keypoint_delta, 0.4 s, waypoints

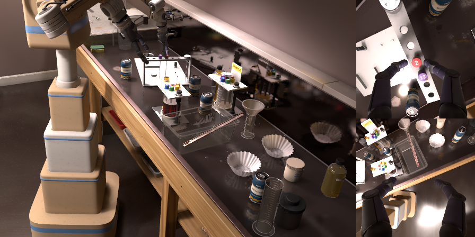R -90 573 1481, 53 82 19, 7 18 -98, 84, tips 0 -51 146, 0 50 146. L -13 860 2232, 20 98 -3, -13 0 -99, 34, tips 0 26 145, 0 -25 147. Base. Camera 1059, 3 50 86, 100 -7 0

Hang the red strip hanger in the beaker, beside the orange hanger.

R499499500500501504501501495t500500500i500500500 L500504500501500504499500496t500500500i500499500 B500501500
